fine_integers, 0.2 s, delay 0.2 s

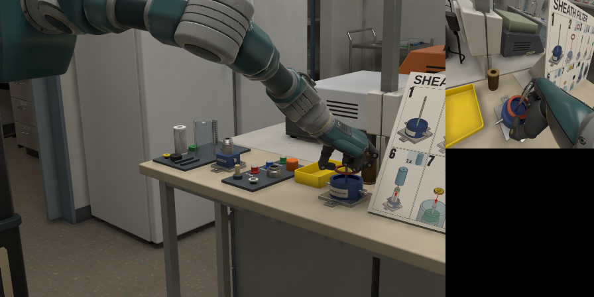R 507 -453 63, 28 23 -93, 67 -74 2, 30, tips 16 16 108, 16 78 109, 6 45 64, -10 42 57, -22 41 52. Base. Camera -475 -1179 462, 63 72 -27, 74 -67 -4
50695,-45304,6305,-27796,-10781,-5238,3036,1609,1608,10795,1564,7836,10891,615,4452,6431,-1027,4240,5717,-2187,4144,5240,0,0,0

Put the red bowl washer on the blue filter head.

50795,-45302,4471,-28102,-10899,-4950,1583,1651,2002,10742,1596,7457,10805,614,4472,6496,-1049,4166,5749,-2155,4147,5254,-6,-20,4
